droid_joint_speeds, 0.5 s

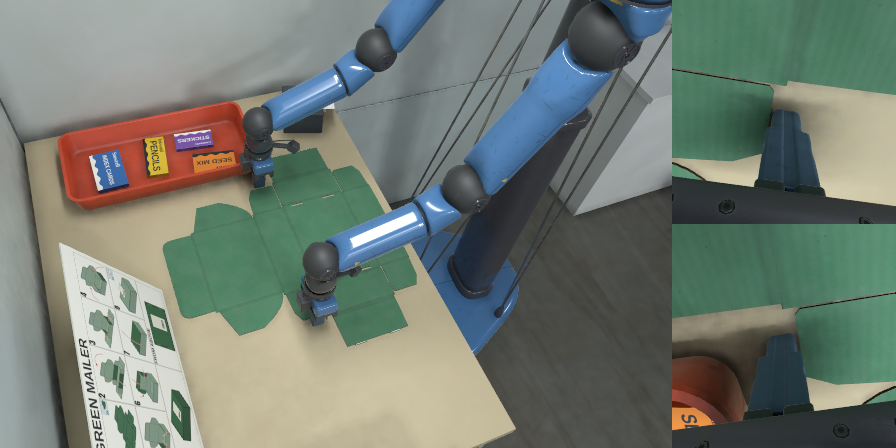R joints -9 29 44 -3 -73 5, 578 -152 792, 0 -6 -100, -7 100 -6, 0. L joints 5 21 57 -3 -79 0, 545 271 793, -1 5 -100, -8 100 5, 0. Torso joints 777. Base. Camera 795 851 1996, -25 -55 -80, -95 31 8

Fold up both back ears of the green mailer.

[-0.02, 0.02, -0.05, 0.01, 0.01, 0.01, 0.99, -0.04, -0.04, 0.20, 0.00, -0.16, 0.03, 1.00, -0.001, 0.000, 0.000, 0.000]
